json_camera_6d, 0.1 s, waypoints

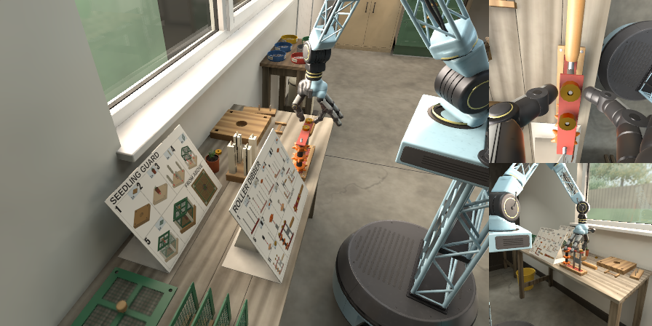R 270 -189 1352, 3 79 62, 95 17 -26, 35, tips 0 -30 176, 30 123 159, 0 28 178, -30 122 159. Camera 877, -3 -79 -61
{"arm": {"position": [0.270, -0.189, 1.352], "rotation": [0.311, -0.592, 0.743, 0.950, 0.172, -0.260], "gripper": 0.035, "thumb": [0.000, -0.030, 0.176], "index": [0.030, 0.123, 0.159], "middle": [0.000, 0.028, 0.178], "ring": [-0.030, 0.122, 0.159]}}

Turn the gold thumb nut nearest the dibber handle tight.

{"arm": {"position": [0.270, -0.189, 1.352], "rotation": [-0.301, -0.581, 0.756, 0.953, -0.205, 0.222], "gripper": 0.035, "thumb": [0.000, -0.030, 0.176], "index": [0.030, 0.125, 0.157], "middle": [0.000, 0.029, 0.178], "ring": [-0.030, 0.124, 0.157]}}
